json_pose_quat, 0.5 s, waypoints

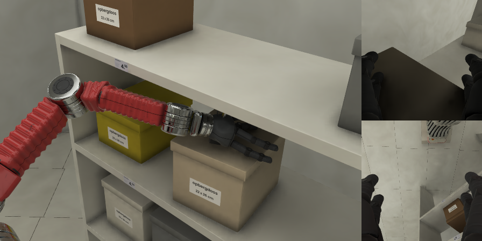R 305 -244 233, 0 0 -100, 0 100 0, 126, tips 18 -74 147, 18 74 147, -18 74 147, -18 -74 147. L 736 363 231, 96 6 -27, 5 -100 -5, 126, tips 18 74 147, 18 -74 147, -18 -72 147, -18 77 146. Camera 475 -513 792, 4 86 -50, 100 -4 1
{"right": {"position": [0.305, -0.244, 0.233], "rotation": [0.001, 0.001, 1.000, 0.002], "gripper": 0.126, "thumb": [0.018, -0.074, 0.147], "index": [0.018, 0.074, 0.147], "middle": [-0.018, 0.074, 0.147], "ring": [-0.018, -0.074, 0.147]}, "left": {"position": [0.736, 0.363, 0.231], "rotation": [0.033, -0.796, -0.006, -0.604], "gripper": 0.126, "thumb": [0.018, 0.074, 0.147], "index": [0.018, -0.074, 0.147], "middle": [-0.018, -0.072, 0.147], "ring": [-0.018, 0.077, 0.146]}}

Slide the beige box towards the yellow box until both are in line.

{"right": {"position": [0.306, -0.243, 0.233], "rotation": [0.001, 0.001, 1.000, 0.001]}, "left": {"position": [0.707, 0.438, 0.223], "rotation": [0.001, -0.797, 0.040, -0.602], "middle": [-0.018, -0.077, 0.145], "ring": [-0.018, 0.070, 0.148]}}
